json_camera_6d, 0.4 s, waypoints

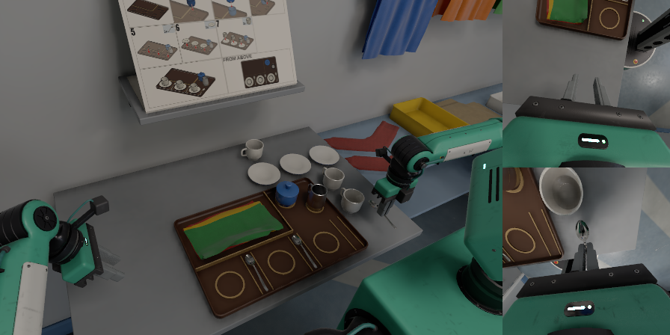R 377 123 965, -7 75 65, 88 -26 39, 4. L -275 202 681, 36 53 77, 47 61 -64, 30. Base. Camera 774, 8 -75 -65
{"right": {"position": [0.377, 0.123, 0.965], "rotation": [-0.465, -0.604, 0.647, 0.882, -0.257, 0.395], "gripper": 0.004}, "left": {"position": [-0.275, 0.202, 0.681], "rotation": [0.808, -0.588, 0.024, 0.465, 0.613, -0.639], "gripper": 0.030}, "base": [0.000, 0.000, 0.000]}

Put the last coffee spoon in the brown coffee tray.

{"right": {"position": [0.309, 0.139, 0.944], "rotation": [-0.466, -0.604, 0.646, 0.881, -0.252, 0.399], "gripper": 0.005}, "left": {"position": [-0.275, 0.202, 0.681], "rotation": [0.808, -0.588, 0.024, 0.465, 0.613, -0.639], "gripper": 0.030}, "base": [0.000, 0.000, 0.000]}
